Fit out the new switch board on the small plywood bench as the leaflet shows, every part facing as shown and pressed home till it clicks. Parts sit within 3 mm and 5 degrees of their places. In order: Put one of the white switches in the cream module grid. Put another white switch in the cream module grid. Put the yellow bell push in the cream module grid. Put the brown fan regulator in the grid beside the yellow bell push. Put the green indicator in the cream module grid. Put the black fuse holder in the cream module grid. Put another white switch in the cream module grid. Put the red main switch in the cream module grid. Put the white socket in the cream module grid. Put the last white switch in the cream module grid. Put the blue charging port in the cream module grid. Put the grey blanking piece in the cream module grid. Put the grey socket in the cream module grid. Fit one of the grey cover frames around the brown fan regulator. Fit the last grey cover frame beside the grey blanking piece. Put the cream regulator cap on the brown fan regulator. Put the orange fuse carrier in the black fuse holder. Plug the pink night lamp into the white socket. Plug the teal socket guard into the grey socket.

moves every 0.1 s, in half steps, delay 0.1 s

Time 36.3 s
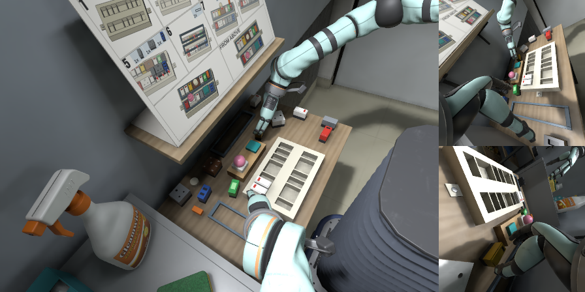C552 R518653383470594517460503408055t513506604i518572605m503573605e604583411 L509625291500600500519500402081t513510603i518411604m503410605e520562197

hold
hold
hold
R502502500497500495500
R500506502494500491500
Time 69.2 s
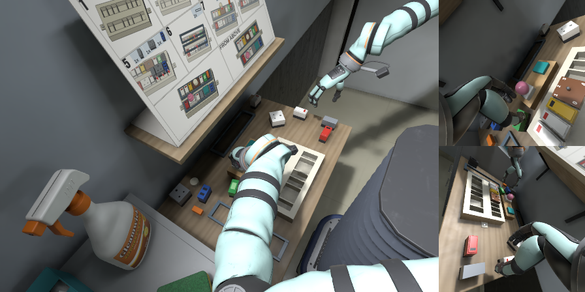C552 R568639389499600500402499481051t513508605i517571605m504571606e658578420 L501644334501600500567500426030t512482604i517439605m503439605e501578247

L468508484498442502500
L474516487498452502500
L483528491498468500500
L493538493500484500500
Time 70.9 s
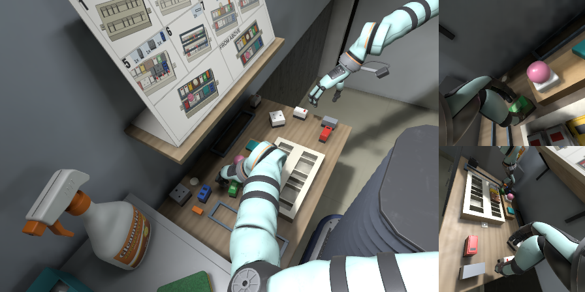C552 R568639389499600500402499481051t513508605i517571605m504571606e658578420 L492658331500600500595500468030t512482604i518439605m503439605e505589253

L502504498
L502500498
hold
hold
Lt500498500i500502500m500502500
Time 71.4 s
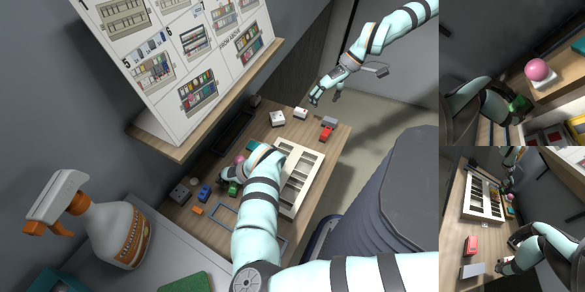C552 R568639389499600500402499481051t513508605i517571605m504571606e658578420 L492660331501600500595499468030t512482604i518439605m503439605e506590253

Lt500496500i500504500m500504500
Li500504500
Lt500496500i500504500m500504500
Li500504500m500504500
Lt500497500i500504500m500504500
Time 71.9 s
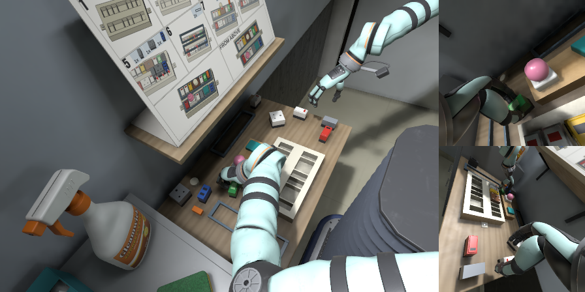C552 R568639389499600500402499481051t513508605i517571605m504571606e658578420 L492660331501600500595499468022t512478604i517443605m503443605e506590253

Lt500502500i500504500m500499500
Lt501496499i500502499m500500499
Lt501488497i500506498m500503499
Lt502480494i500510496m500506498
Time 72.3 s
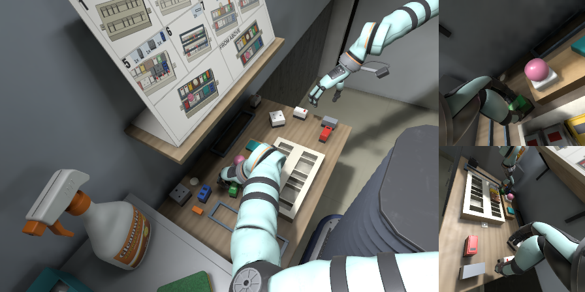C552 R568639389499600500402499481051t513508605i517571605m504571606e658578420 L492659331501600500595499468021t512479604i518446605m503445605e506590253

Lt502481494i500511496
Li499512496m500507498
hold
Lt502482494
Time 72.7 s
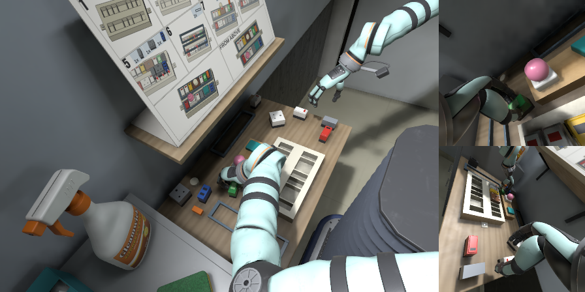C552 R568639389499600500402499481051t513508605i517571605m504571606e658578420 L492660331501600500595499468017t513476604i518446605m503445605e506590253

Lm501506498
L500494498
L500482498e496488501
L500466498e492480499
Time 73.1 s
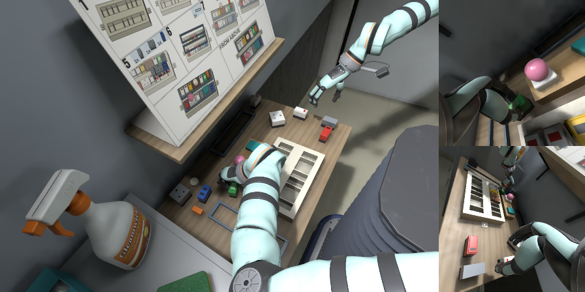C552 R568639389499600500402499481051t513508605i517571605m504571606e658578420 L492659331501600500595499468017t513476604i517446605m503446605e506590253

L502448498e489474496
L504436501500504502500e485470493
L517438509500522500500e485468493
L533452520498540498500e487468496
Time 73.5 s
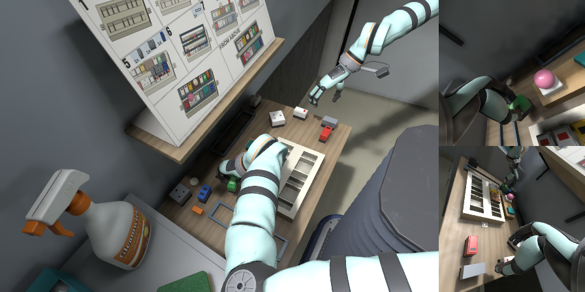C552 R568639389499600500402499481051t513508605i517571605m504571606e658578420 L493649331500600500594500467017t513476604i517446605m504446605e503585251

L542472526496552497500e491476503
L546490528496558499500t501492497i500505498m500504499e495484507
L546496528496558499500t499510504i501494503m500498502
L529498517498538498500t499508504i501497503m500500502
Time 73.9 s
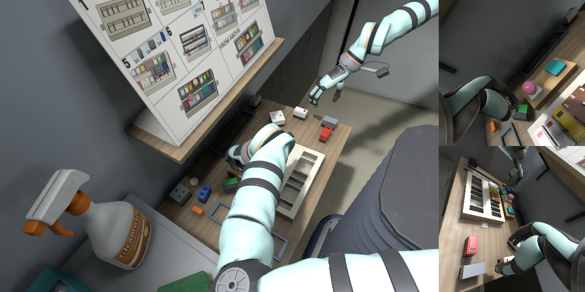C552 R568639389499600500402499481051t513508605i517571605m504571606e658578420 L501643337500600498576498435000t514462600i517454602m504452603e501579252

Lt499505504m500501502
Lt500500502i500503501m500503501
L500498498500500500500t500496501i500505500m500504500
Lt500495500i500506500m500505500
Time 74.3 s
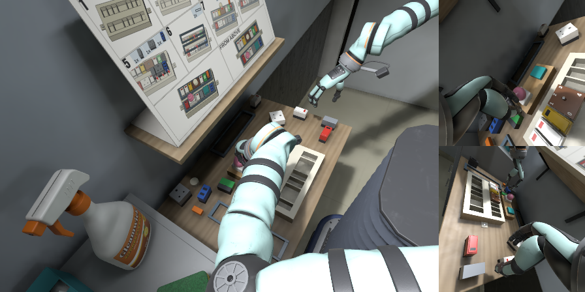C552 R568639389499600500402499481051t513508605i517571605m504571606e658578420 L504643339501600497564497423005t513469605i518452606m504453605e501578252

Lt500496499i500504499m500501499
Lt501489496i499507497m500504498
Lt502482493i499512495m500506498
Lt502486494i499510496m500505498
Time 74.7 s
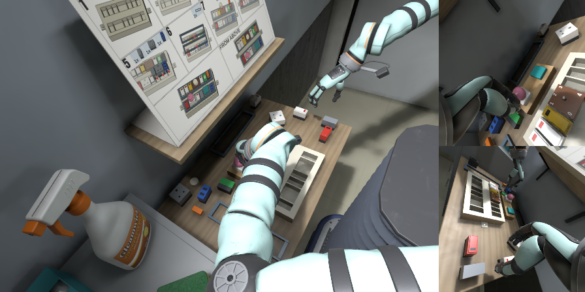C552 R568639389499600500402499481051t513508605i517571605m504571606e658578420 L504643339501600496564497423000t513464604i518457605m504456604e501578252

Lt501496499i499504499m500501500
L498494498t501501500i499500500m500499501
L493486495503496496500t500509501i500492501m500490502
L483480493507488493500t500522501i501479501m500481501
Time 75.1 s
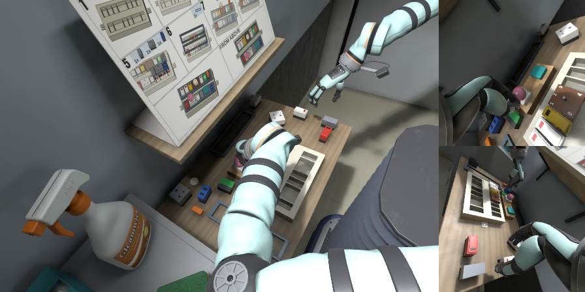C552 R568639389499600500402499481051t513508605i517571605m504571606e658578420 L504643339501600496564497423000t512464604i518456606m504457605e501578252

L467486490512480492500t500527500i500478500m500474500
L452494485516472489500t500522500i500480499
L440498483523464486500t500511499m500489499
L436508481525462486500
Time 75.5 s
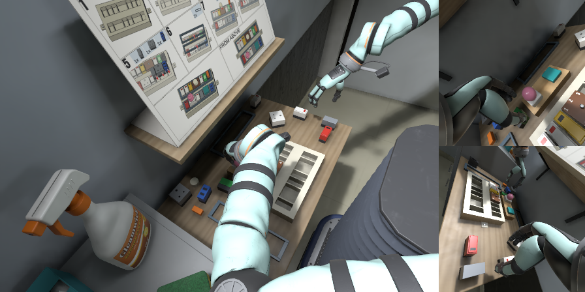C552 R568639389499600500402499481051t513508605i517571605m504571606e658578420 L497640337507600505574498433042t512488605i518434606m504433606e501577247

L452530483520470489500
L470544489513480494500
L487546496506490499500
L498540498
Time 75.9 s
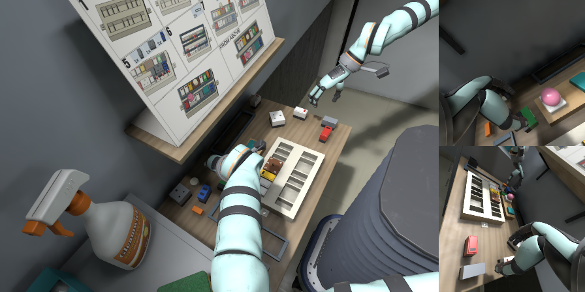C552 R568639389499600500402499481051t513508605i517571605m504571606e658578420 L486646335513597522587500452051t512492604i518429605m504429605e503583242

L502524498
L502512498
hold
hold
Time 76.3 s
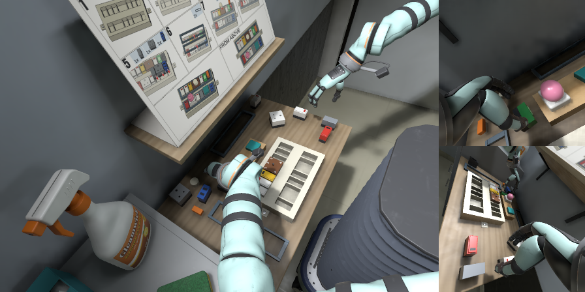C552 R568639389499600500402499481051t513508605i517571605m504571606e658578420 L486653335512597523588500453051t512492604i518429605m504429605e505587243

hold
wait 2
L502504498
L502512498e501502508
L500518498
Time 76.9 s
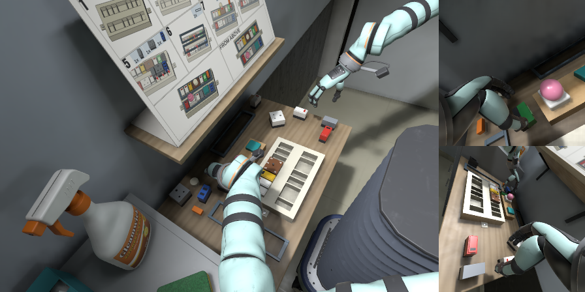C552 R568639389499600500402499481051t513508605i517571605m504571606e658578420 L486654335512597523588500453051t512492604i518429605m504429605e505588243

L500520500500498500500
L502524498
L502526498
L500522498
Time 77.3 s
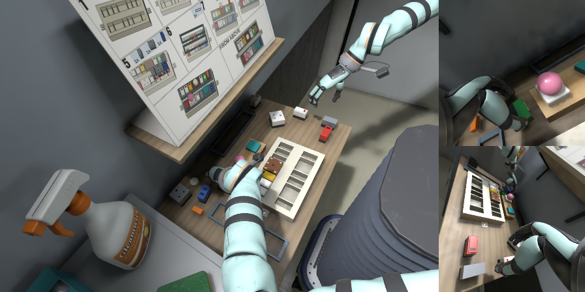C552 R568639389499600500402499481051t513508605i517571605m504571606e658578420 L486659335512597523588500453051t512492604i518429605m504429605e506590244

L502518498
L502512498
L502508498
hold
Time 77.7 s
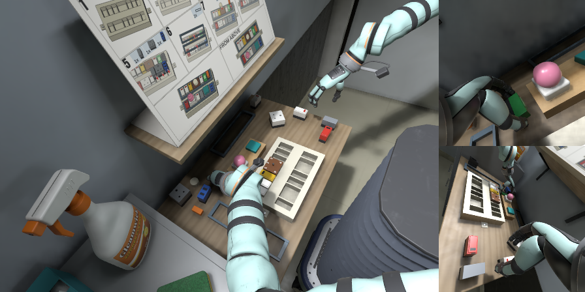C552 R568639389499600500402499481051t513508605i517571605m504571606e658578420 L486664335512597523588500453051t512492604i518429605m504429605e508593245

hold
L500496500
hold
Lt501496500i500502500m500503500
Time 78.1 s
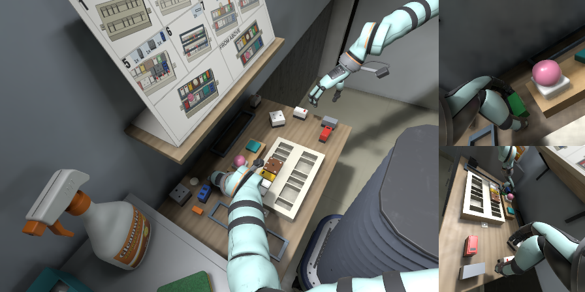C552 R568639389499600500402499481051t513508605i517571605m504571606e658578420 L486664335512597523589500453051t512492604i518429605m504429605e508593245

Lt501494500i500505500m500505500
Lm500505500
Lt500495500i500505500m500505500
Lt500501500i500502500m499500500
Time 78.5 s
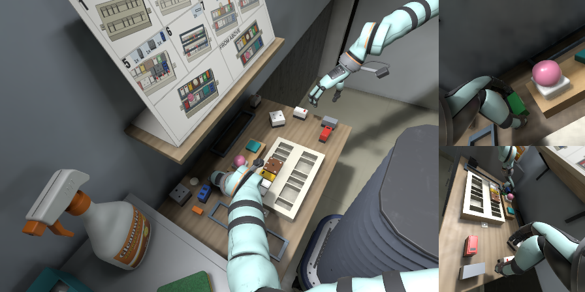C552 R568639389499600500402499481051t513508605i517571605m504571606e658578420 L486664335512597523588500453042t513488604i518433606m504433605e508593245

Lt500493499i499504499m500502499
Lt501484498i499509499m500504499
Lt501478496i499512498m501507499
Lt501480496i500512498
Lt501480496i500514498m500509499
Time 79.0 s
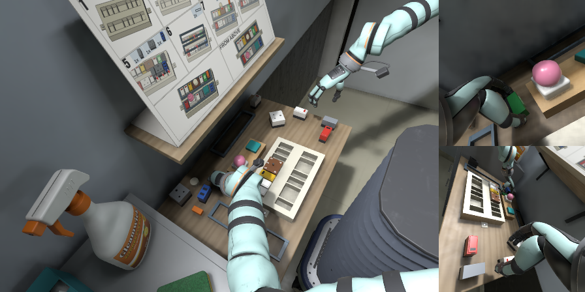C552 R568639389499600500402499481051t513508605i517571605m504571606e658578420 L486664335512597523588500453040t513486604i518434605m503433605e508593245

Lm500509498
hold
hold
L500482498
L500464498
